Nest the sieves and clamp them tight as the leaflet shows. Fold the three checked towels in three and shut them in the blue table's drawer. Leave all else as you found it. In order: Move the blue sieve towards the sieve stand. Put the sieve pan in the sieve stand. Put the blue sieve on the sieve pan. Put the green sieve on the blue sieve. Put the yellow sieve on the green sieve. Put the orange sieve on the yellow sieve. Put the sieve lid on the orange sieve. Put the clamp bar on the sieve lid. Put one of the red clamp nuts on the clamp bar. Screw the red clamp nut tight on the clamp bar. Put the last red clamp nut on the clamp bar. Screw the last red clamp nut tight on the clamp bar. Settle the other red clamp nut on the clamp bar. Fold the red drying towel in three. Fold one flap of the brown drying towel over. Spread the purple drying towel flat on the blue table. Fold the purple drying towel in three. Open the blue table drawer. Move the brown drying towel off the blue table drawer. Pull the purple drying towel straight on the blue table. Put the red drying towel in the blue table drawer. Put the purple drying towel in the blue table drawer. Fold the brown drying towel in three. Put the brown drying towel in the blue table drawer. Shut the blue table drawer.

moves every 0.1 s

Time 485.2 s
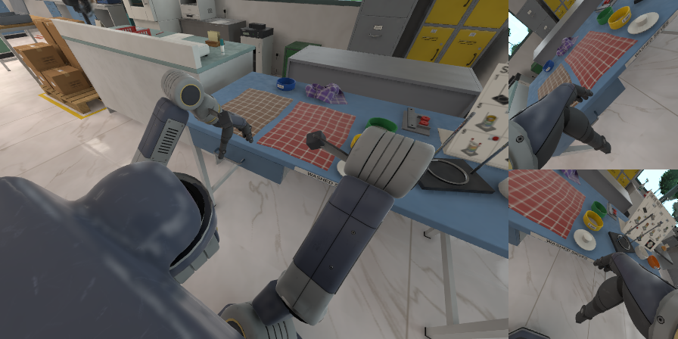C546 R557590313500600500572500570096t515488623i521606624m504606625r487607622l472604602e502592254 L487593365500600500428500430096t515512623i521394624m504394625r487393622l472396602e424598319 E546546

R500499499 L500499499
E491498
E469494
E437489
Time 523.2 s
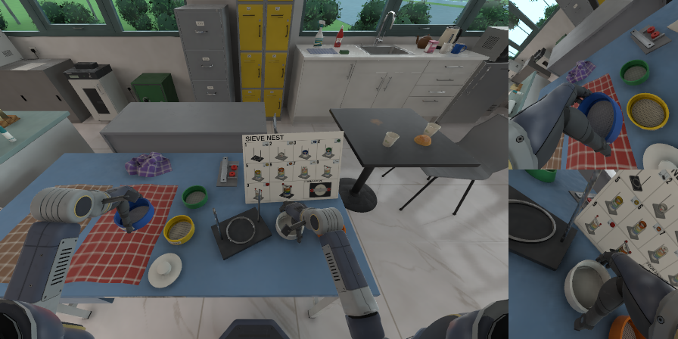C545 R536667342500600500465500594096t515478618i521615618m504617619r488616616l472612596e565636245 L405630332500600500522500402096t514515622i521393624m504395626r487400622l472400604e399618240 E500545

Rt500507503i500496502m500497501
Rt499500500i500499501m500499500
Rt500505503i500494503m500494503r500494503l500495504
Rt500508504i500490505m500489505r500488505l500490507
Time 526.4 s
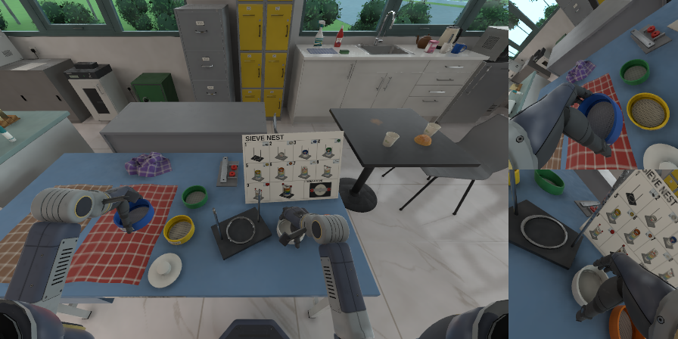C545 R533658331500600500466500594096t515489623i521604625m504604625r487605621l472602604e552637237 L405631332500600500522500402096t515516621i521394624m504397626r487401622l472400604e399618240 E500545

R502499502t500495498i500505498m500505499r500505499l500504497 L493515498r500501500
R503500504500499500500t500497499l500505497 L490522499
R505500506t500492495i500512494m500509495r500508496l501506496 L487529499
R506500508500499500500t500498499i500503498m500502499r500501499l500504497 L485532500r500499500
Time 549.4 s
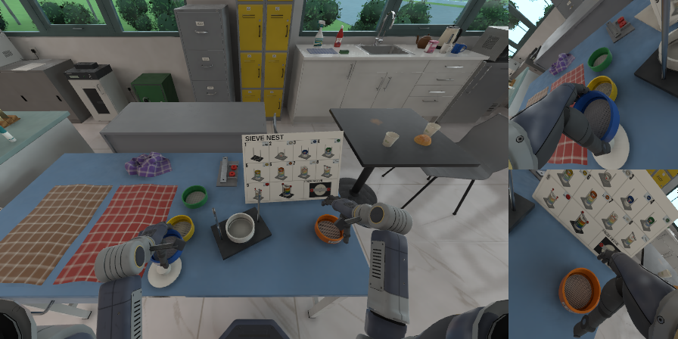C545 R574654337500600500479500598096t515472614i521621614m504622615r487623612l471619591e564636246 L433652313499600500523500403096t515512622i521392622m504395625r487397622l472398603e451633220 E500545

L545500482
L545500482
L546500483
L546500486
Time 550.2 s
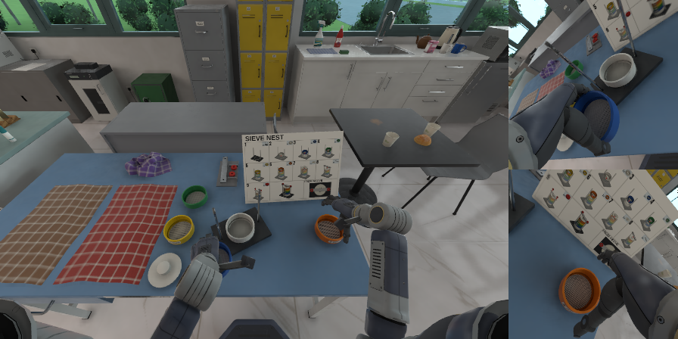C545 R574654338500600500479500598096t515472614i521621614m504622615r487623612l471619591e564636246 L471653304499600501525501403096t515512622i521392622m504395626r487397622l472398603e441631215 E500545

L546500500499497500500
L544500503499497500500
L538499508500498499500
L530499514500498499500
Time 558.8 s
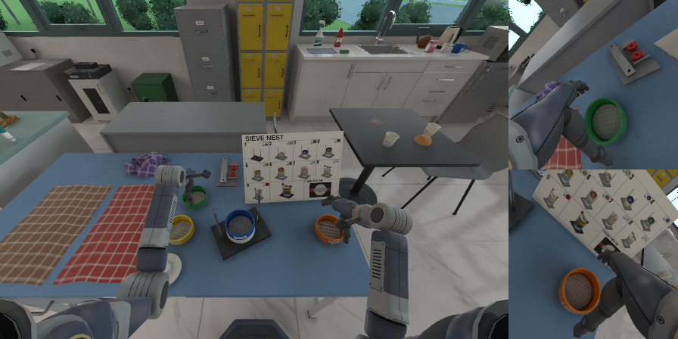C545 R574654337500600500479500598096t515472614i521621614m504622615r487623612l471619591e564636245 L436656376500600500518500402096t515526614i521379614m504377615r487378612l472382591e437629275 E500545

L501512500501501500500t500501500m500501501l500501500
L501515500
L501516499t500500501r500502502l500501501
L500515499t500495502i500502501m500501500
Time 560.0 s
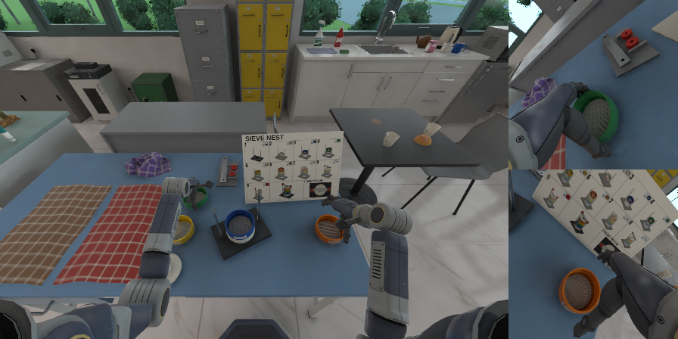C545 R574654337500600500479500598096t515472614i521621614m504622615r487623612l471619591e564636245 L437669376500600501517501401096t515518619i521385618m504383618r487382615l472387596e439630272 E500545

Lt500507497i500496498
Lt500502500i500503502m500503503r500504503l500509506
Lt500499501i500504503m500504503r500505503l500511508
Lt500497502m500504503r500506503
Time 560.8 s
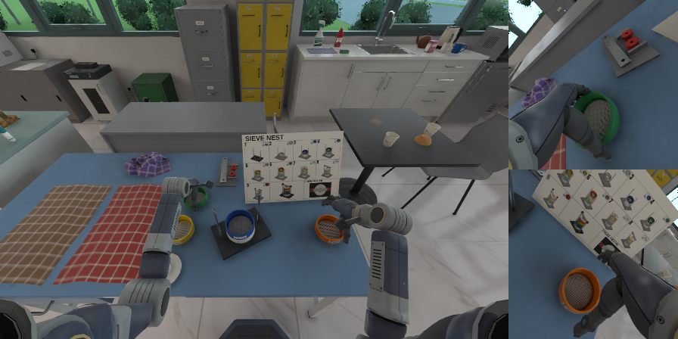C545 R574654337500600500479500598096t515472614i521621614m504622615r487623612l471619591e564636245 L436669376500600501517501401096t515519620i521390622m504392625r487392621l472398604e439630272 E500545

Lm500505501
Lm500505500r500504501l500504502
Lt500501500m500506500r500505500l500504502
Lt500502499m500506500l500505502
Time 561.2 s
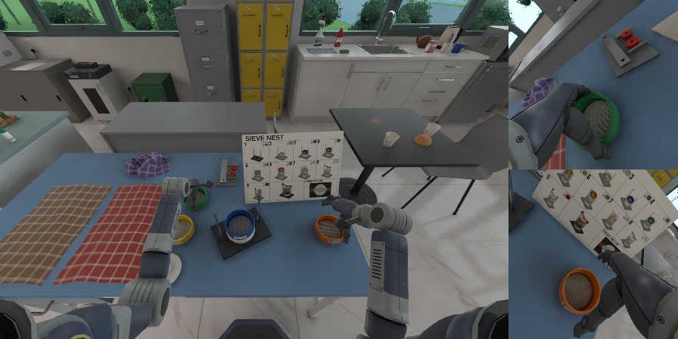C545 R574654337500600500479500598096t515472614i521621614m504622615r487623612l471619591e564636245 L437669376500600501517501401096t515519619i521391622m504397625r487397622l473403606e439630272 E500545

Lt500497501i500503501m500501501r500503500l500497499
Lt500488504i500507503m500502501
Lt500481505i500510503m500504501
Lt500483504i500511503m500507501
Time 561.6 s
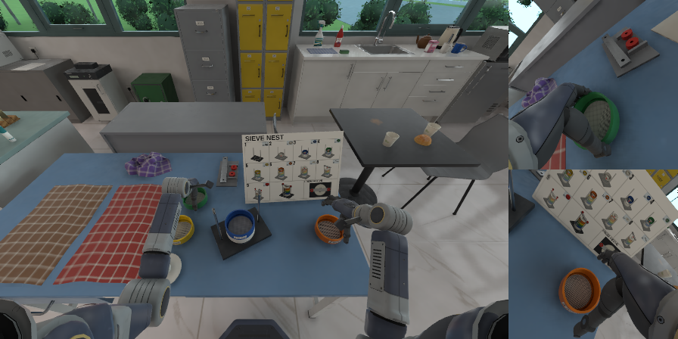C545 R574654337500600500479500598096t515472614i521621614m504622615r487623612l471619591e564636245 L437669376500600501517501401096t515514621i521392623m504396625r487399622l473402606e439630273 E500545

Lt500486503
Li499512503m500509500r500504501
Lt499488502
Li500510503
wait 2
L500499499
L500496499
L500492500t497488502i500511503m500510501r501502500
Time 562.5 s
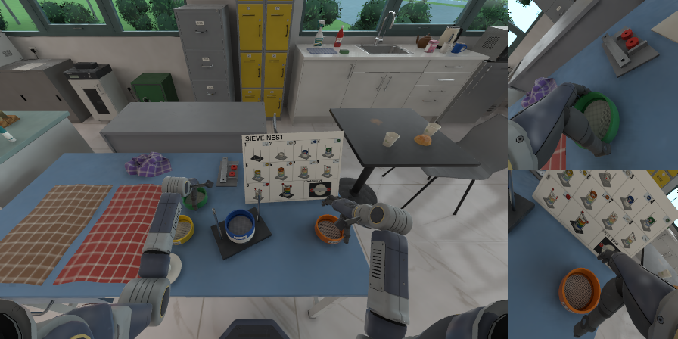C545 R574654337500600500479500598096t515472614i521621614m504622615r487623612l471619591e564636245 L437668376500600500517500401096t516513621i521393623m504396625r487400622l473402605e439630273 E500545

L500488499
L501483498
L502478498
L505473497t498489502r500504501
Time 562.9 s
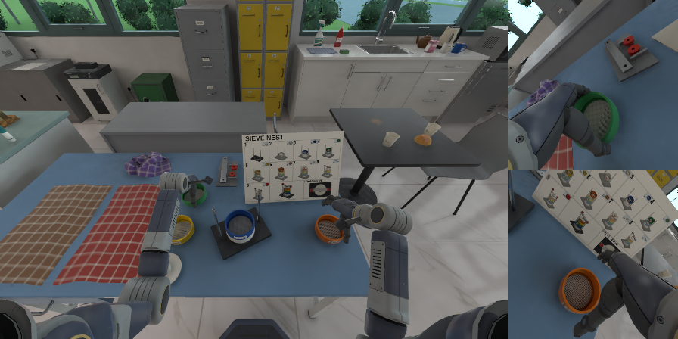C545 R574654337500600500479500598096t515472614i521621614m504622615r487623612l471619591e564636245 L437662376500600501517501401096t515513621i521394623m504396625r488400622l473402605e438630274 E500545

L509470496
L515470495500499500500
L522473494500498500500
L531479492499497500500
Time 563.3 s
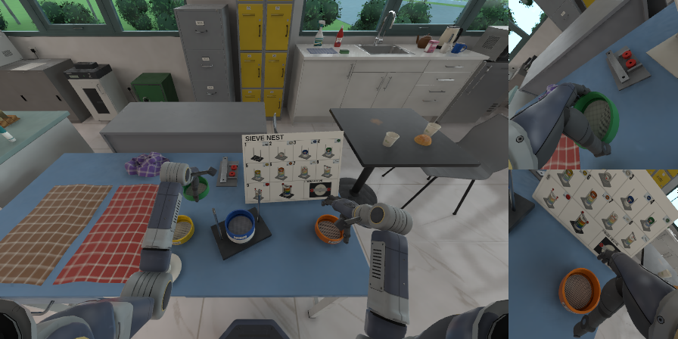C545 R574654337500600500479500598096t515472614i521621614m504622615r487623612l471619591e564636245 L444649374500600501519501402096t515514621i521394623m504396625r488400622l473402605e440629276 E500545

L538485491499496500500
L542490490500495500500e509499505
L543494488500495500500e509499503
L541496484500497500500
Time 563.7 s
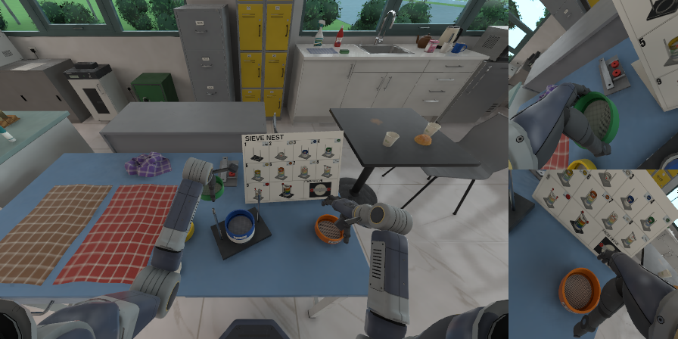C545 R574654337500600500479500598096t515472614i521621614m504622615r487623612l471619591e564636245 L461645370500600500525500403096t515514621i521394623m504396625r488400622l473402605e444628278 E500545

L539497479500498500500
L534499476
L530500474
L525500474
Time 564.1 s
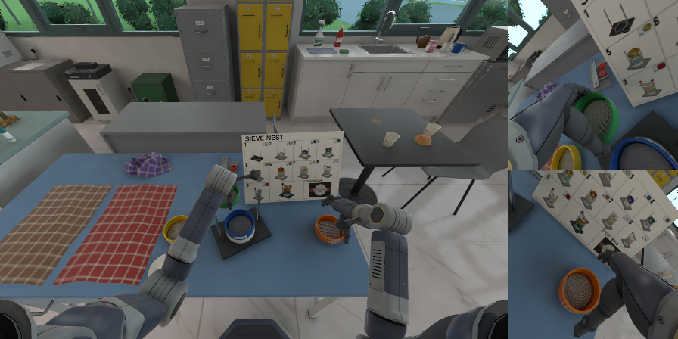C545 R574654337500600500479500598096t515472614i521621614m504622615r487623612l471619591e564636245 L476644360500600501527501404096t515514621i521394623m504396625r488400622l473402605e448630275 E500545

L520500473t497490502i499510503r501503500
L516500474
L513500475
L511501475
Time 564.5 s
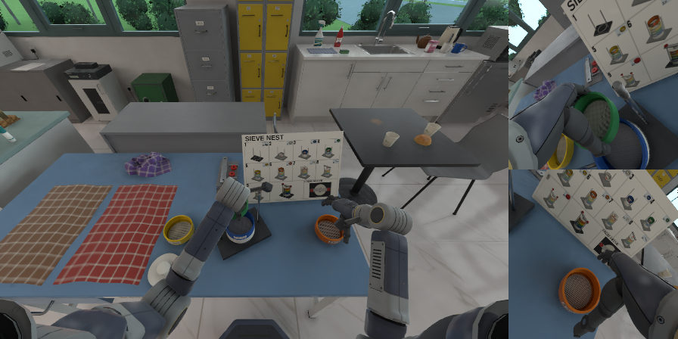C545 R574654337500600500479500598096t515472614i521621614m504622615r487623612l471619591e564636245 L484645349500600501527501404096t515514621i521394623m504396625r488400622l473402605e449632269 E500545

L510500475
L510500477
L508500481
L505500486
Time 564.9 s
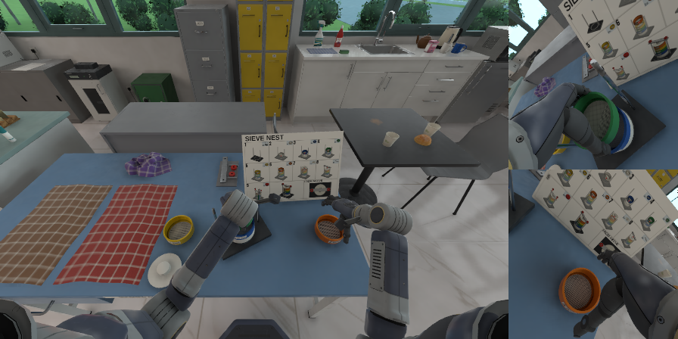C545 R574654337500600500479500598096t515472614i521621614m504622615r487623612l471619591e564636245 L489645340500600501527501404096t514514621i521394623m504396625r488400622l473402605e450634264 E500545

L503500491
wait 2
Lt498491502r500504501
L499499499
hold
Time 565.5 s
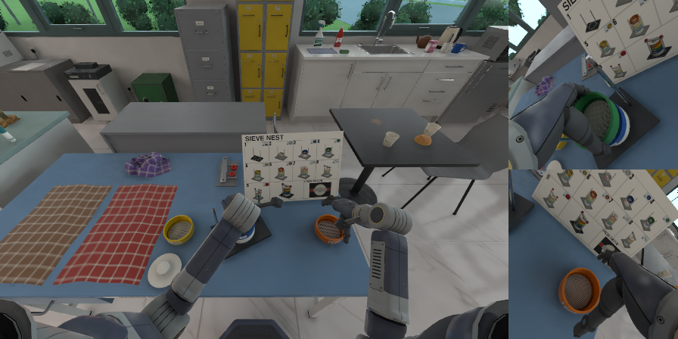C545 R574654337500600500479500598096t515472614i521621614m504622615r487623612l471619591e564636245 L489645338500600500527500404096t514515621i521394623m504397625r488400622l473402605e450634263 E500545

L499500499
hold
L499502499
L499503499
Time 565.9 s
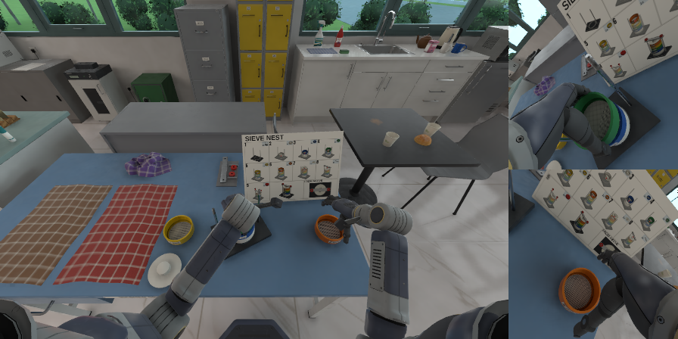C545 R574654337500600500479500598096t515472614i521621614m504622615r487623612l471619591e564636245 L489646338500600500527500404096t514515621i521394623m504397625r488400622l473402605e450634263 E500545

L500504500
L500504500
L499504499
L499504499
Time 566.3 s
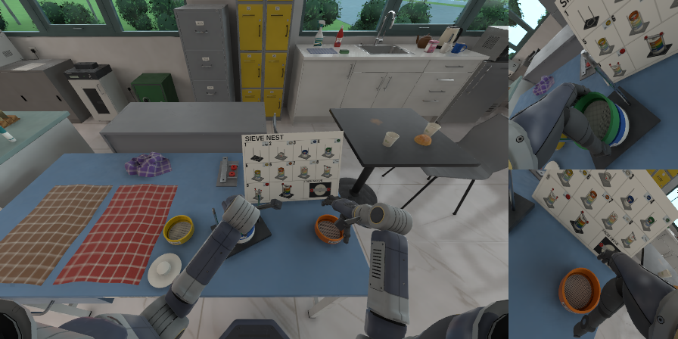C545 R574654337500600500479500598096t515472614i521621614m504622615r487623612l471619591e564636245 L489648338500600500527500404096t514515621i521394623m504397625r487400622l473402605e449635262 E500545

L499504499
L500503499
L500501499
L500500499t499490502
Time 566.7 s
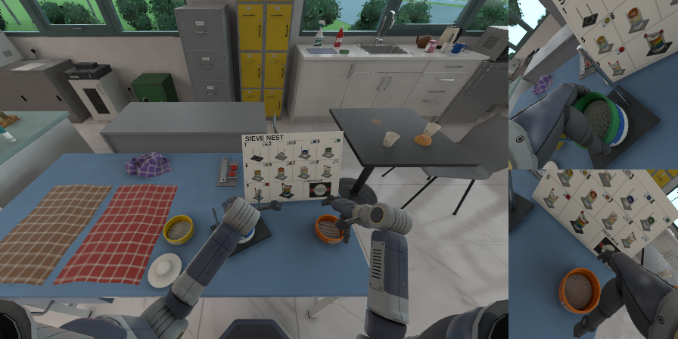C545 R574654337500600500479500598096t515472614i521621614m504622615r487623612l471619591e564636245 L489649338500600500527500404096t514515621i521394623m504396625r488400622l473402605e449635261 E500545

L499500499
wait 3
Lt499495501i500505502m500505501r500502500l500499500
Lt500501500i500501500m500501500r500500501l500499500
Lt500502499i500499499m500499500r500498500
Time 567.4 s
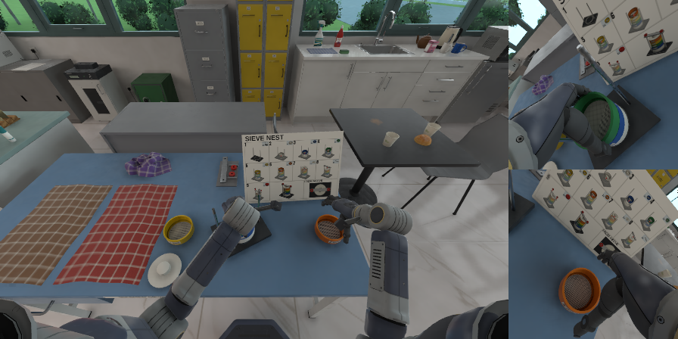C545 R574654337500600500479500598096t515472614i521621614m504622615r487623612l471619591e564636245 L489649338500600500527500404096t515515621i521392623m504396625r487400622l473401605e449635261 E500545

Lt500503498i500498499m500497500r500497500l500498499
Lt499503498i500496498m500496499r500496500l500496498
Lt500506497i500492495m500489494r500488496l499490494
Lt502507497i500492495m500488493r500487494l500487491
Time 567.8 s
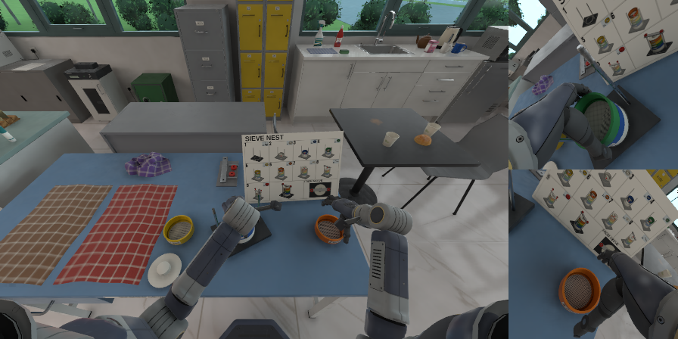C545 R574654337500600500479500598096t515472614i521621614m504622615r487623612l471619591e564636245 L489649338500600500527500404096t515520618i521388620m504390623r487393621l473397603e449635261 E500545

Lt498504498i500494496m500491494l500490493
Lt497502498i500497498r500493495
Lt499501499l499496496
Lr500497498l499496496
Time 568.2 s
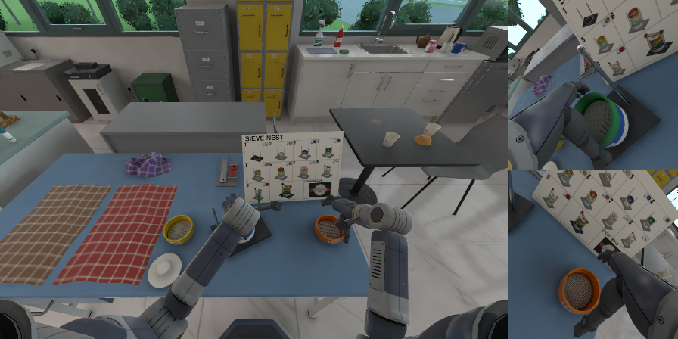C545 R574654337500600500479500598096t515472614i521621614m504622615r487623612l471619591e564636245 L489649338500600500527500404096t514525616i521382616m504381617r487382614l472387596e449635261 E500545

hold
hold
L500497499
L500494499
L500488499
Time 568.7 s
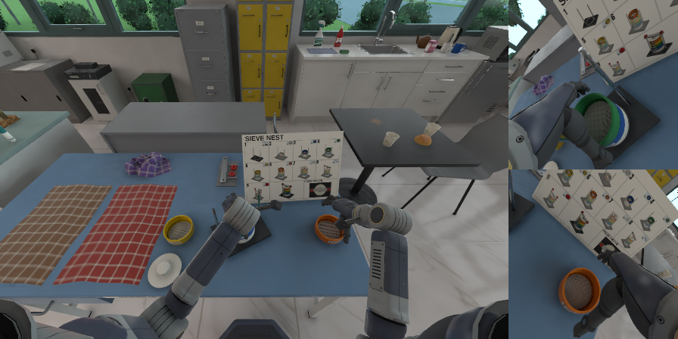C545 R574654337500600500479500598096t515472614i521621614m504622615r487623612l471619591e564636245 L489648338500600500527500404096t515525616i521382616m504381617r487380614l472387596e449635262 E500545

L499483500
L497480503
L495480507
L490483515
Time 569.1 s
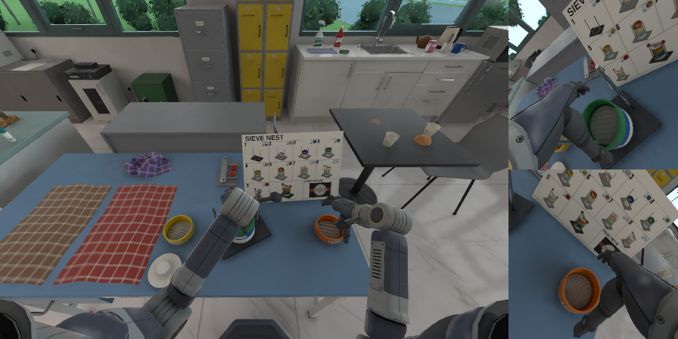C545 R574654337500600500479500598096t515472614i521621614m504622615r487623612l471619591e564636245 L488640340500600500527500404096t515525616i521382616m504381617r487380614l472387595e450633267 E500545

L486487524
L480491529
L475494530
L469496526
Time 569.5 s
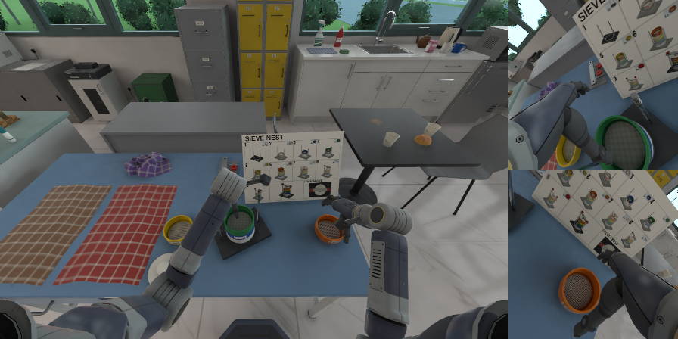C545 R574654337500600500479500598096t515472614i521621614m504622615r487623612l471619591e564636245 L482636350500600500527500404096t515525616i521382616m504381617r487380614l472387595e450630274 E500545

L464498521
L459500513
L455501506e485503494
L453504499501502500500
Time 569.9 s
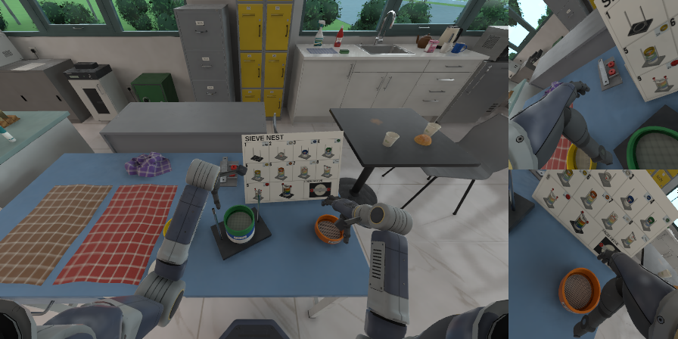C545 R574654337500600500479500598096t515472614i521621614m504622615r487623612l471619591e564636245 L463636358500600500527500404096t515525616i521382616m504381617r487380614l472387595e445630274 E500545

L454506493500503500500
L456509485500505500500
L459512479500507500500
L463515475500508500500
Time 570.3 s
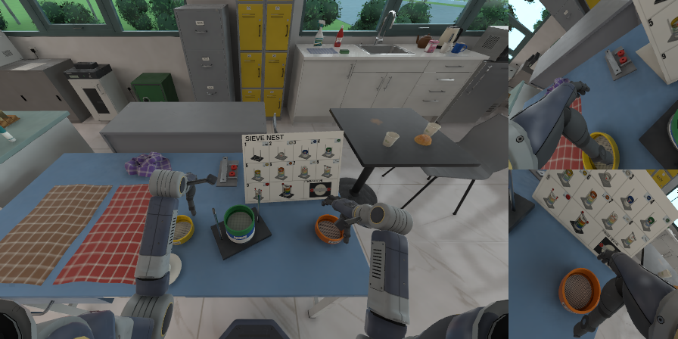C545 R574654337500600500479500598096t515472614i521621614m504622615r487623612l471619591e564636245 L444640353500600500519500402096t515525616i521382616m504381617r487380614l472387595e441634264 E500545

L467516473500508500500t500502499i500498499m500498499r500498499
L474519473500506500500
L480521476500504500500t500503498i500497498m500498498r500498498l499496497
L487521480500503501500
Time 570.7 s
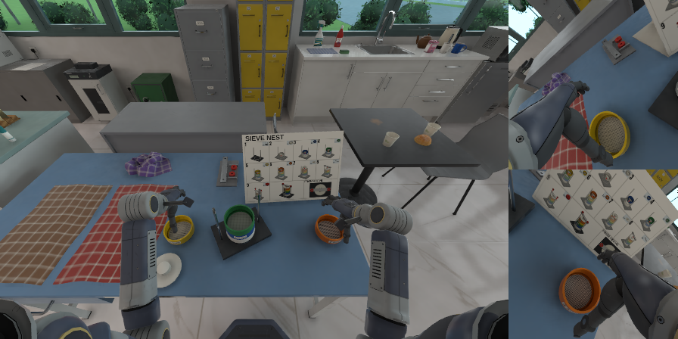C545 R574654337500600500479500598096t515472614i521621614m504622615r487623612l471619591e564636246 L433647343501600500511500401096t515527615i521380615m504379616r487379613l472386595e444637251 E500545

L492519483m500499499r500499499l499496496
L496514488l499497497
L498508493m500499500
L500504497
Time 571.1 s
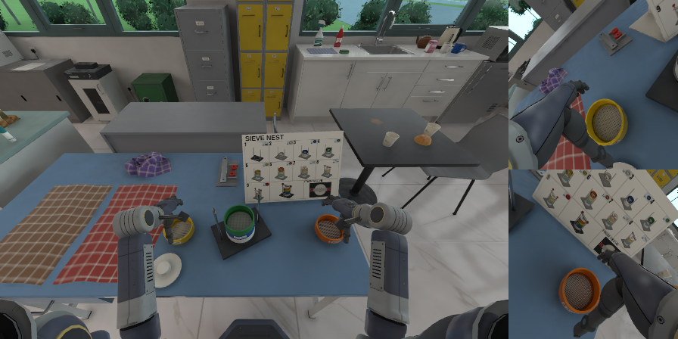C545 R574654337500600500479500598096t515472614i521621614m504622615r487623612l471619591e564636246 L430654337500600500509500400096t515528614i521378614m504378615r487378612l472384593e447637244 E500545

hold
hold
L500499499l500498498
Lm500501500
L500501499
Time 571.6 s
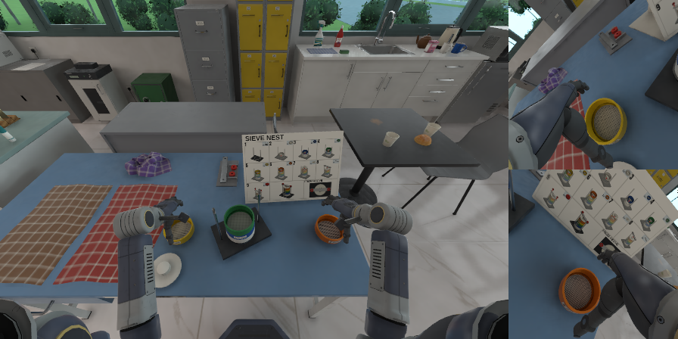C545 R574654337500600500479500598096t515472614i521621614m504622615r487623612l471619591e564636246 L430655337500600500509500400096t515528614i521378614m504378615r487378612l472383592e448637243 E500545

L500504499t500499500i500501500r500501501l500500499
L500509499t500496502i500503501
L500512499500500499500t500497501i500503502m500502502r500503502l500501501
L501515499t500496502i500501501m500501500
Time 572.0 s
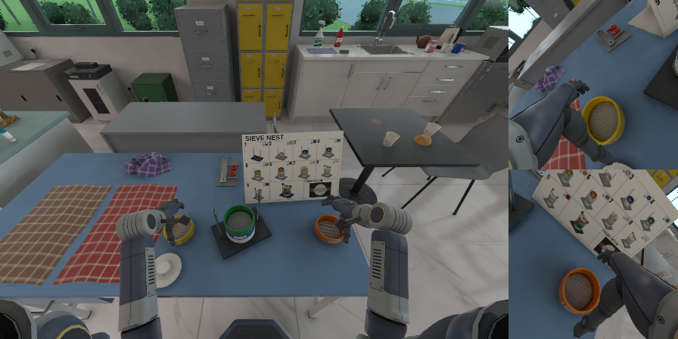C545 R574654337500600500479500598096t515472614i521621614m504622615r487623612l471619591e564636246 L430659337500600500509500400096t515525615i521381615m504379616r487379613l472385594e448637242 E500545

L500516500t500499501i500501501m500502502r500503502l499500500
L500515499t500499501m500501500
L500514499t500494503i500503501m500502501r500502501l500501501
L500512499t500499501i500501501m500501501r500501501
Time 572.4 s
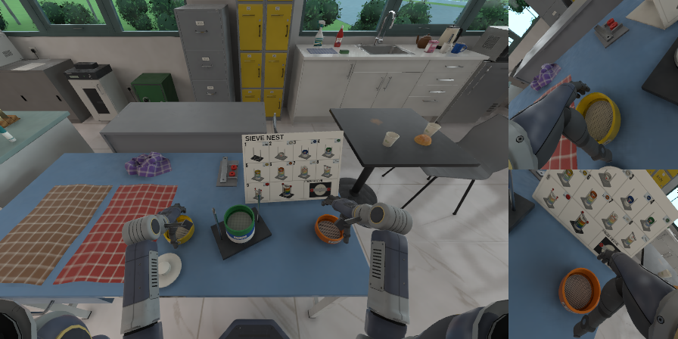C545 R574654337500600500479500598096t515472614i521621614m504622615r487623612l471619591e564636246 L430666337501600500509500400096t515521618i521383616m504381617r487382615l472386596e449637240 E500545

L500509499t500497502i500501501
L500506499t500503499m500502502
L500503499t500499500m500501500
L500501499t500492503i500504502m500503501
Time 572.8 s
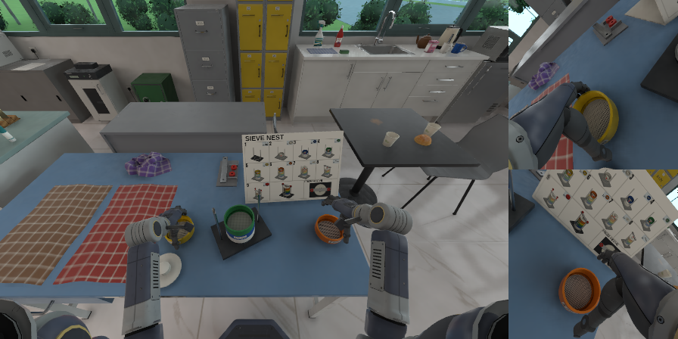C545 R574654337500600500479500598096t515472614i521621614m504622615r487623612l471619591e564636246 L430669337501600500509500400096t515521618i521383617m504383618r487383616l472386595e450637239 E500545

Lt500499500i501500500m500500501
Lt500496502i500502501m500501501
Lt500506498i500499500m500500501
Lt500501501i500502502m500504503r500505503l500504503
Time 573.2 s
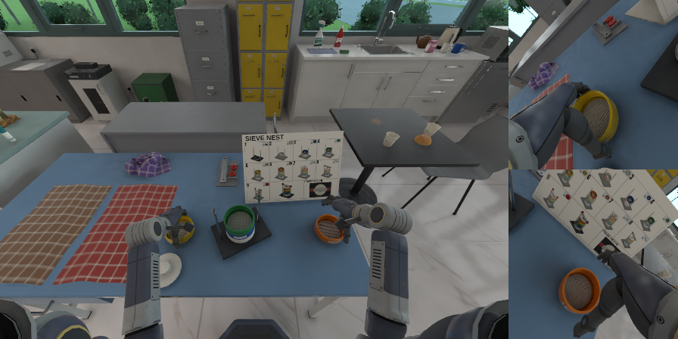C545 R574654337500600500479500598096t515472614i521621614m504622615r487623612l471619591e564636246 L430669337501600500509500400096t515519619i521385618m504384620r487383616l472386595e450637239 E500545

Lt500499501i500503502m500505503l500505504
Lt500496502i500505503m500506503r500505503l500505503
Lt500494503i500505503m500505503r500505503l500504503
Li500504503m500505503r500505503l500504503
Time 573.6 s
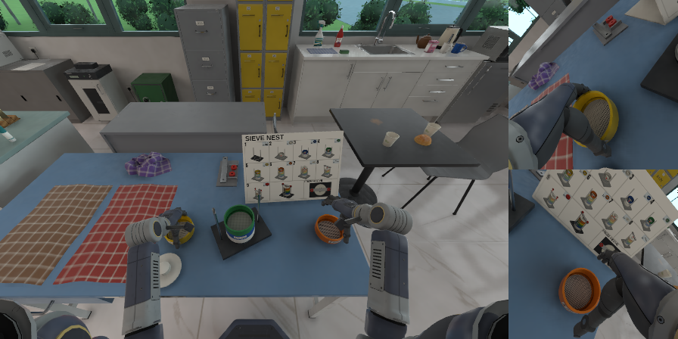C545 R574654337500600500479500598096t515472614i521621614m504622615r487623612l471619591e564636246 L430669337501600500509500400096t515517621i521389621m504391624r487390620l472392600e450637239 E500545

Lt500498501i500499500m500505502r500505502l500504503
Lt501500499i500501500m500505501r500506501l500505503
Lt500496501i500507503m500501500r500506500l500504502
Lt500487504i500509504m500501500
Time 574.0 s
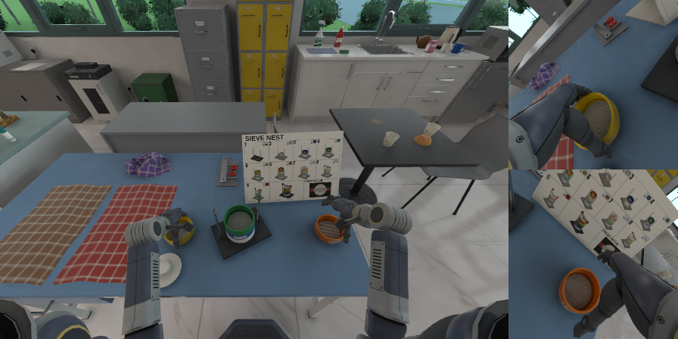C545 R574654337500600500479500598096t515472614i521621614m504622615r487623612l471619591e564636246 L430668337500600501509500400096t515517621i521390622m504395625r487398621l472399604e450637239 E500545

Lt500486505
Lt500485504
Lt501485504
Lt501489503i499506502
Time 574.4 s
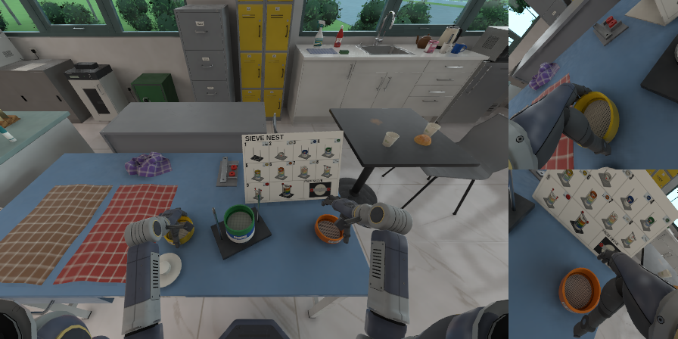C545 R574654337500600500479500598096t515472614i521621614m504622615r487623612l471619591e564636246 L430668337501600500509500400096t515514622i522389622m504394625r487398621l472399604e450637239 E500545

Lt500492503r500502501
Lt500491503i499508503
Lt500488504i499506503
Lt500488504i500504502r500501500
hold
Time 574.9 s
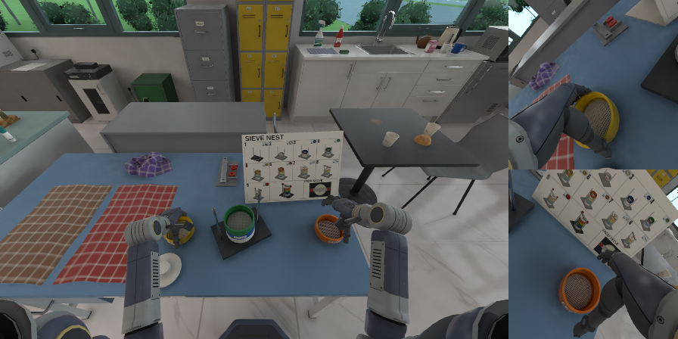C545 R574654337500600500479500598096t515472614i521621614m504622615r487623612l471619591e564636246 L430668337501600500509499400096t514518621i522389622m504394625r487398621l472399604e450637239 E500545

L500501499
L500498499
L500494499
L500488500
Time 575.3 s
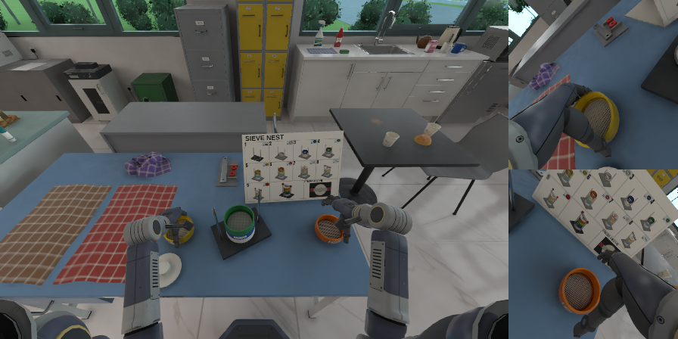C545 R574654337500600500479500598096t515472614i521621614m504622615r487623612l471619591e565636246 L431666337501600500509500400096t515517621i522388622m504394625r487397621l472399604e450637239 E500545

L500483502
L501479506
L504474512
L506471518
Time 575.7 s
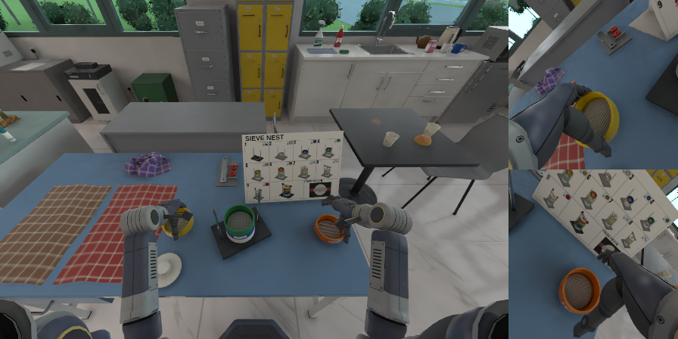C545 R574654337500600500479500598096t515472614i521621614m504622615r487623612l471619591e564636246 L431657341501600500509500400096t515516621i522388622m504394625r487397621l472399604e447637245 E500545

L510469523
L515469526
L521471526
L527475525
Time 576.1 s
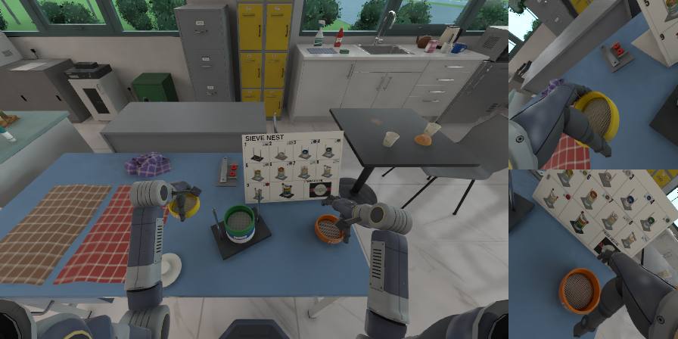C545 R574654337500600500479500598096t515472614i521621614m504622615r487623612l471619591e565636245 L438645351500600500509500400096t515516621i522388622m504394625r487397621l472399604e441635259 E500545

L533478523
L538481520500499500500
L541486514500497500500t501489503i499506502r501503501
L542490508501495500500
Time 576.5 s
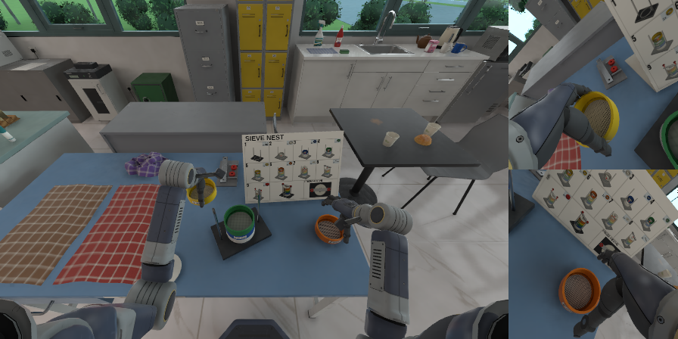C545 R574654337500600500479500598096t515472614i521621614m504622615r487623612l471619591e564636245 L456637360500600499512499401096t515515622i521389622m504393625r487397621l472399604e442631272 E500545

L542494502501493500500e508494514
L542496497500492500500t499490503i499506502m500504501
L539498493500492500500
L535499489500493500500t498488503m500504501
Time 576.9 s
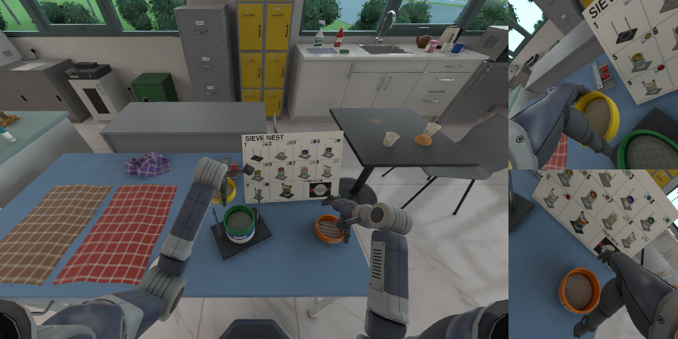C545 R574654337500600500479500598096t515472614i521621614m504622615r487623612l471619591e564636245 L472636360500600500522500402096t516515622i521390622m504394625r488398622l472399604e446629277 E500545

L528500484500495499500t498485504
L522500479t498484504i500506503m500505501
L516500476500499500500
L513500475t499483504i500509504m500506501
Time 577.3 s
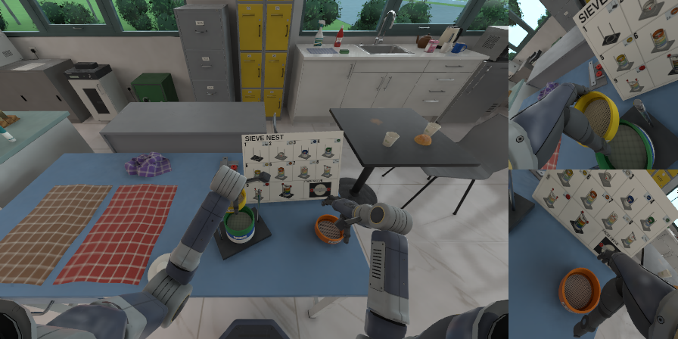C545 R574654337500600500479500598096t515472614i521621614m504622615r487623612l471619591e564636245 L483636350500600500527500404096t514514622i521388622m504394625r488397622l472399604e450630275 E500545

L512500474
L512500474t500480504i499512504m500506501r500504501
L511500477
L509500480t500477505i499512504
